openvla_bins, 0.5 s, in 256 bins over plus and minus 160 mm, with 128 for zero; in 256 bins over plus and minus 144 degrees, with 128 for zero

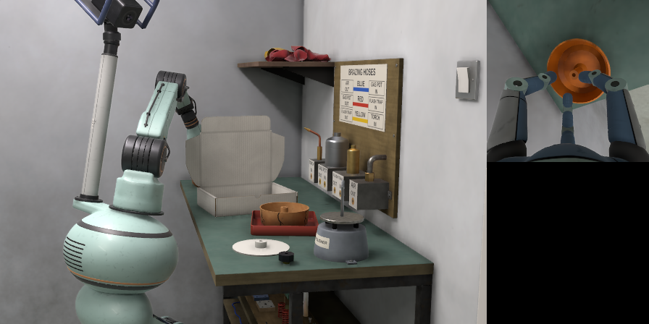R -153 -23 2557, 37 85 37, -76 51 -40, 41, tips 0 -29 146, 24 14 147, -25 14 147. Base. Camera 477, 0 -99 -15

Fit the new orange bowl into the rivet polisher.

128 142 131 128 128 128 73 128 128 128 128 128 128 128 128 128 128 128 128
